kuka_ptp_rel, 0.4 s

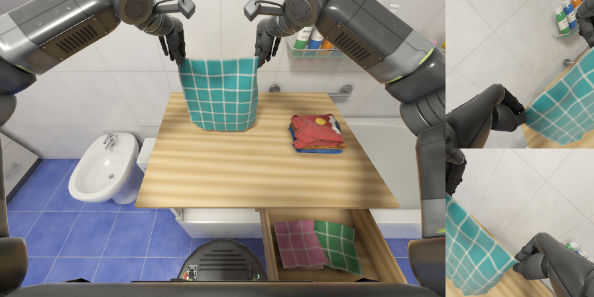R joints 97 33 -70 89 59 -76 44, 614 -114 1131, 20 4 -98, 96 20 20, 0, tips 14 40 125, 22 49 125, 4 47 125, -13 47 122, -28 49 109. L joints 104 36 -81 89 65 -71 47, 614 128 1134, 19 -4 -98, -96 18 -20, 0, tips 14 -39 125, 21 -51 126, 4 -47 126, -13 -47 122, -28 -49 110. Torso joints 282. Base. Head 0 50. Camera 94 0 1365, 60 0 -80, 0 -100 0

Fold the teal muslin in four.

R: PTP_REL {A1 0.62, A2 -6.36, A3 0.11, A4 -14.91, A5 1.71, A6 2.53, A7 -8.26}
L: PTP_REL {A1 -0.93, A2 -6.16, A3 0.59, A4 -14.41, A5 2.70, A6 2.06, A7 -8.98}
